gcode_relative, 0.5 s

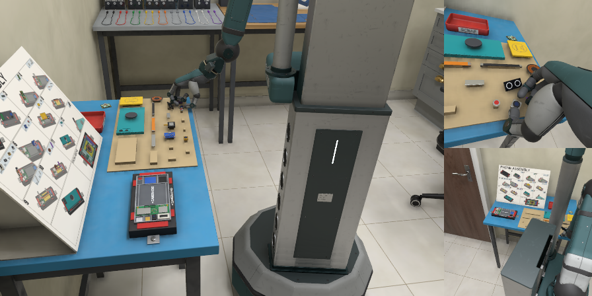R -13 473 4, -38 16 -91, 40 91 -1, 11, tips 17 29 107, 18 65 107, 6 43 74. Base. Camera -1117 314 542, 85 2 -53, 4 -100 3

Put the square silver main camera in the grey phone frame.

G91 G1 X0.0 Y0.0 Z0.0 A0.0 B0.0 C0.0 S2.3
M100 (thumb) 0.0 5.2 -0.1
M100 (index) 0.8 -6.8 1.1
